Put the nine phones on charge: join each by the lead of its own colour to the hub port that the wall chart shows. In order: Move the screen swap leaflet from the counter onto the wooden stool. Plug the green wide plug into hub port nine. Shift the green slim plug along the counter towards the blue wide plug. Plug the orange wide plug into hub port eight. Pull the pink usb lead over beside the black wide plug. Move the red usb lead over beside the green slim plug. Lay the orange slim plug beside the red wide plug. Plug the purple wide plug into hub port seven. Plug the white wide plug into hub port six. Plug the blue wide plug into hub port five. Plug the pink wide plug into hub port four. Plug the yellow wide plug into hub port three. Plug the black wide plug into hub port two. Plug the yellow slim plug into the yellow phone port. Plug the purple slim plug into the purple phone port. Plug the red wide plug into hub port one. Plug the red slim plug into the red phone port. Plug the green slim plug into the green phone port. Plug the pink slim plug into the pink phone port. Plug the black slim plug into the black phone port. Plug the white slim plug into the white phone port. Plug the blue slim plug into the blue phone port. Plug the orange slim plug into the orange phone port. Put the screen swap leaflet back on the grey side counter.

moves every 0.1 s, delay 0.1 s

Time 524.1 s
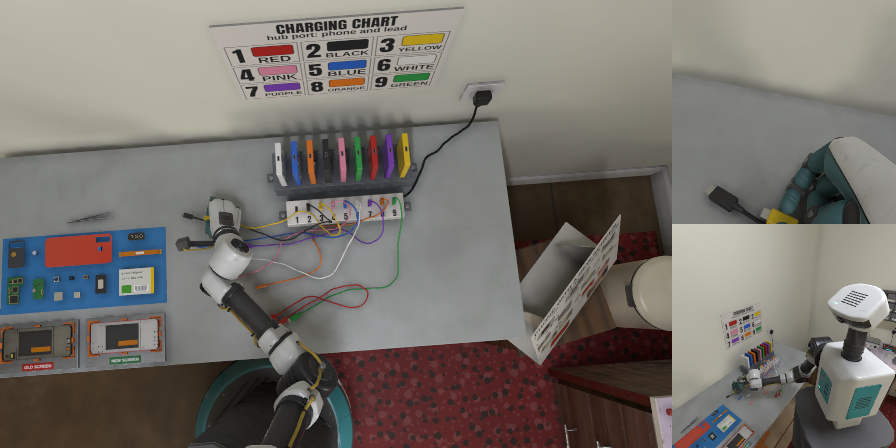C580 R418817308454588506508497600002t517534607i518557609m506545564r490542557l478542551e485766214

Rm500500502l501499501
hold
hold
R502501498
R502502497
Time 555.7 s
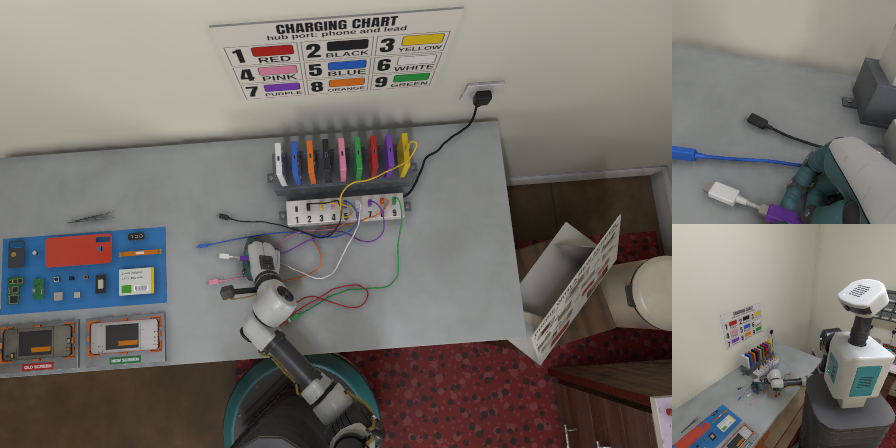C580 R441819283453588507509497600002t518534606i518558608m507543569r490541561l479540555e506774188

hold
Rt500505499i501495498
R500505499t501509497i502492496m500501499r500501499
Rt501513494i503488493m500501498r500501498l500500498
R500504500m500500497r500500497
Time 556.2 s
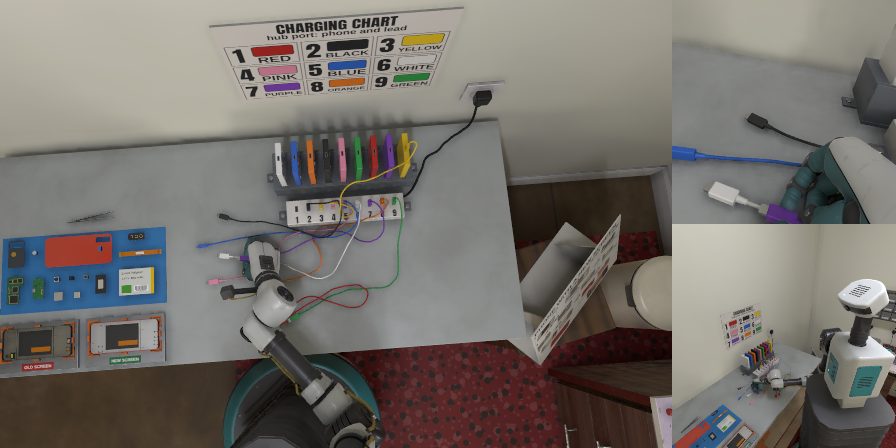C580 R441819283453588507509497600001t518534606i519557608m507543568r490541560l479540555e506774188

R499499500m500500497r499501497l500500498
R499494499i494490494m500500497l500501498
R499486499t502514493i493491495r500501498
R500481500t502510495i495493496m500501498
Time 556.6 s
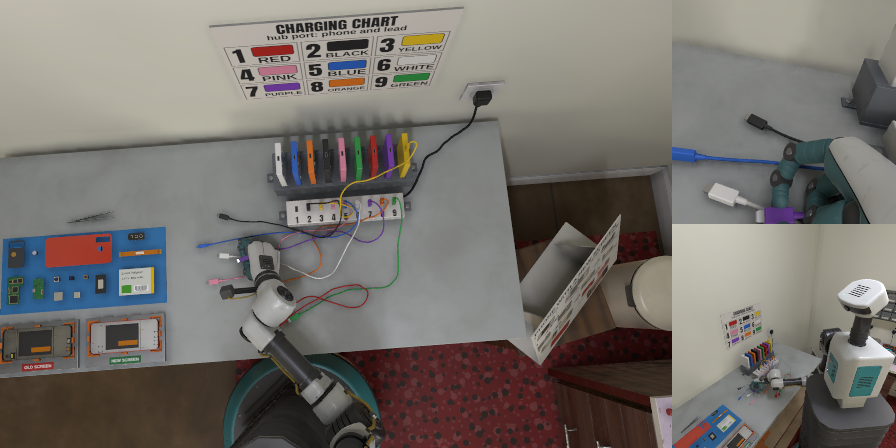C580 R441818283453588507509497600001t516535606i525556607m507544565r490542557l479541552e507774188

R500482500t502506497i501495497r500501499
R499485499
R499491499
hold
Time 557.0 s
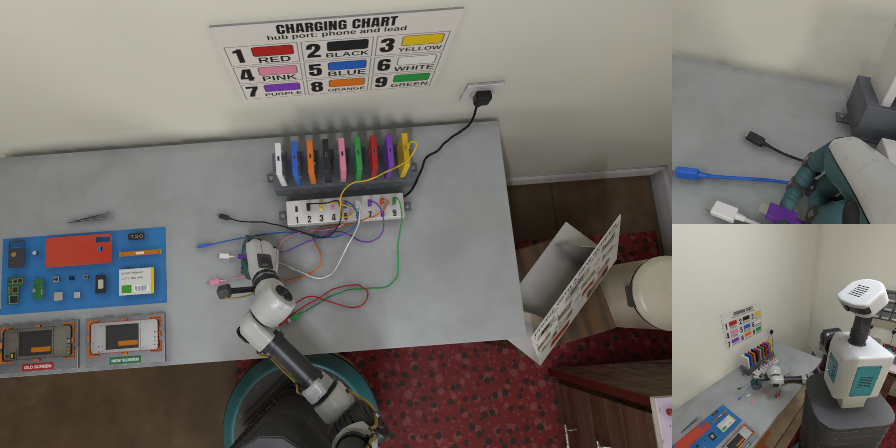C580 R441810283453588507509497600001t517535606i519558608m507545563r490543556l478542551e508774189

hold
hold
R499494500
R499487500
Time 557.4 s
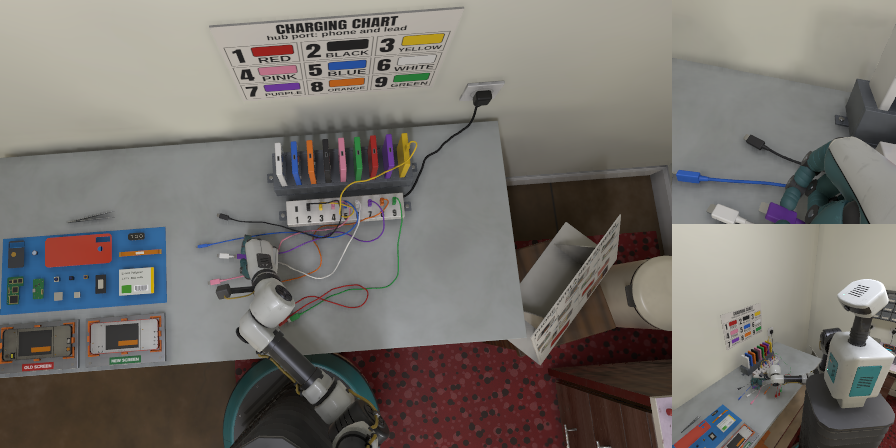C580 R441809283453588507508497600001t518535606i519558608m507545563r490543556l478542551e508774189

R499478500
R501473499501500499500
R506470500505500493500
R514469501510500485500
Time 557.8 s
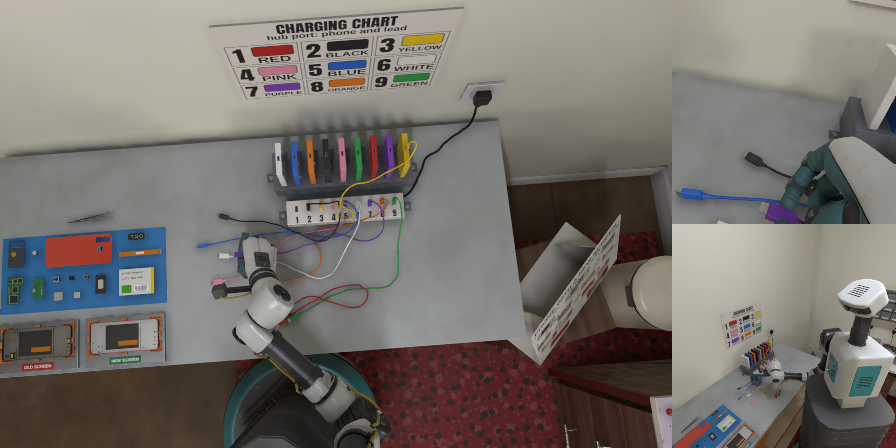C580 R442799283455589508508495600001t518535606i519558608m507545563r490543556l478542551e509773190

R527468503512500477500i501494497
R541468504512501471500t500506497
R551471506509503468500t500508496i501492496
R556474506507504467500t501509496i501491496
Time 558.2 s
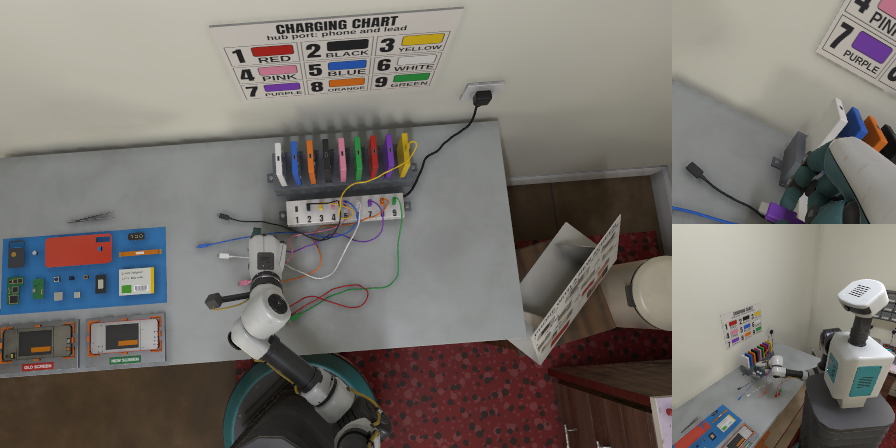C580 R457786285487596523504477597001t517535606i519558608m507545563r490543556l478542551e509773191

R559475507505504466500t501510495i501490495
R559477507504505465500t502511494i502489494
R559478508504505465500t502513493i503488493
R558478509503505465500
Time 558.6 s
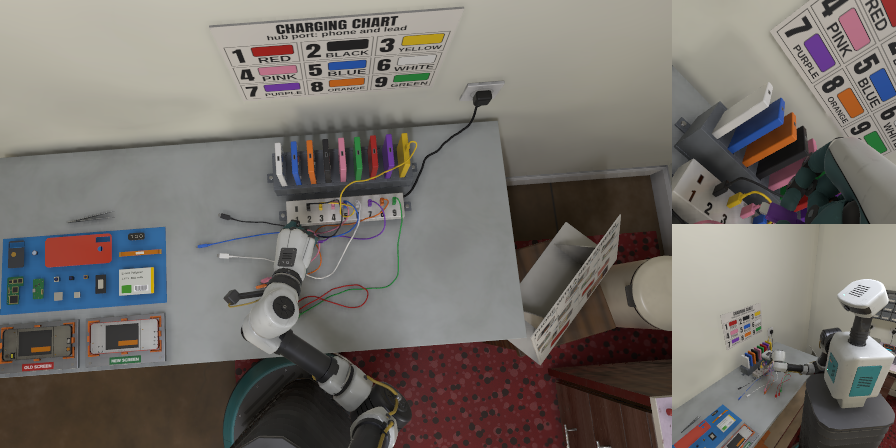C580 R483775288535589529498470595001t517535606i518557608m507545563r490543556l478542551e519770198

R557479512502506464500
R553482516502506466500
R547487527502504472500
R538492537501503481500t503510496i498491495
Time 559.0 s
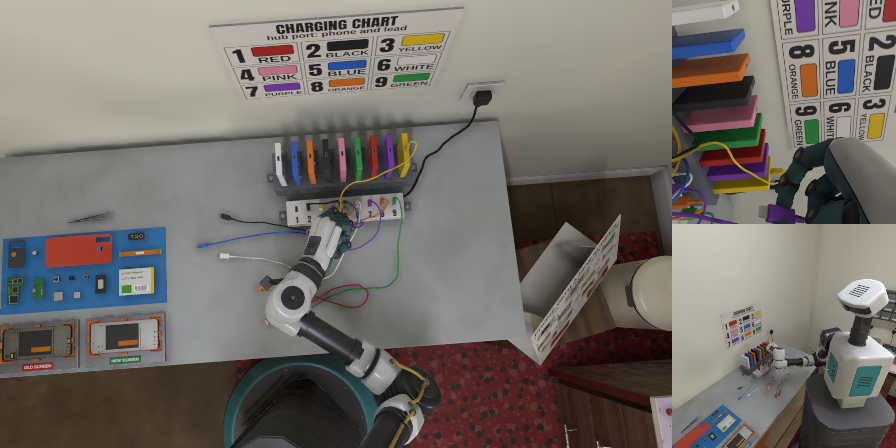C580 R508765293575561527490471595000t516536605i523556608m507545563r490543556l478542551e533761206

R531497545501502490500t503506498i497494497l500500499
R527499549t503507497i498493496
R526499551t503509495i500491495
R526499551500499501500t502511494i502490494
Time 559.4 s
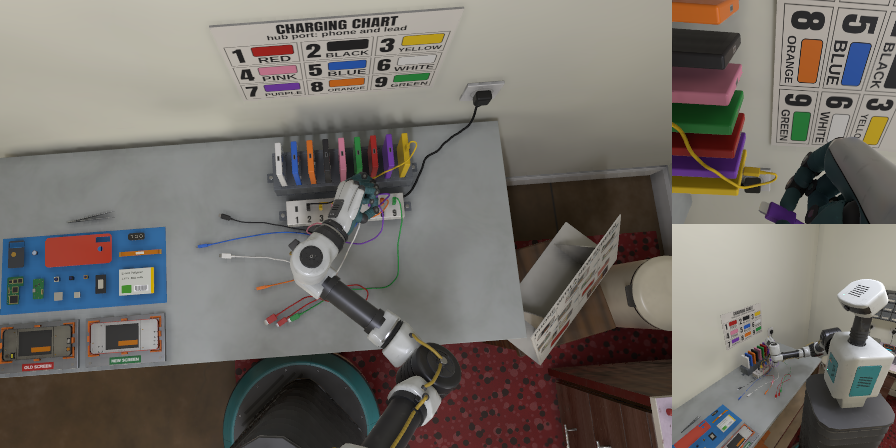C580 R523763313583550525489471595001t518535606i519557608m507545563r490543556l478542551e540750218

R525500550t501512494i502489494
R521502546498499501500t501513493i502489493
R511509535491500500500
R502516524484499499500
